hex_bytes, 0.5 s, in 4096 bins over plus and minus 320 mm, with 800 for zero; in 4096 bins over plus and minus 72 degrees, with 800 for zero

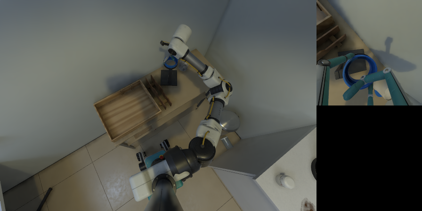R 76 760 661, -14 93 34, 64 -18 75, 95, tips 0 -56 203, -38 -22 122, -51 34 203. Base. Camera 1778, 0 93 36, 100 0 0

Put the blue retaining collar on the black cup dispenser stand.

80080080080080080053B8007597EA80080080075E8887F3800800800
